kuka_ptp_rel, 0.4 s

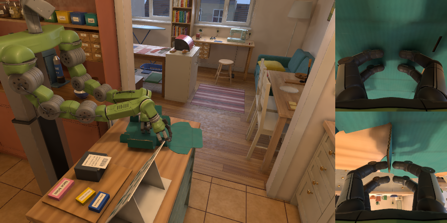R joints -13 29 39 36 22 -89 -55, 747 -61 54, 50 4 -87, -8 100 0, 7, tips 19 -12 131, 18 10 131, -18 10 131, -18 -11 130. L joints -14 12 51 42 45 -127 -27, 590 69 0, 8 -3 -100, -7 100 -3, 28, tips 18 22 129, 18 -22 130, -18 -22 130, -18 23 131. Torso joints 723. Base. Camera 883 -1008 808, -13 85 -51, 98 17 3

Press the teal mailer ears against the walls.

R: PTP_REL {A1 -0.18, A2 -2.88, A3 3.31, A4 1.73, A5 1.21, A6 -3.41, A7 1.30}
R: GRIP(0.0)
R: SET_thumb({thumb_x 0.0, thumb_y 3.4, thumb_z -0.2})
R: SET_index({index_x 0.0, index_y -4.2, index_z 0.1})
R: SET_middle({middle_x 0.0, middle_y -4.2, middle_z 0.1})
R: SET_ring({ring_x 0.0, ring_y 4.2, ring_z 0.1})
L: PTP_REL {A1 0.02, A2 0.07, A3 -0.12, A4 -0.03, A5 -0.06, A6 0.11, A7 -0.08}
L: GRIP(30.2)
L: SET_thumb({thumb_x 0.0, thumb_y 0.6, thumb_z 1.9})
L: SET_index({index_x 0.0, index_y -0.8, index_z 1.0})
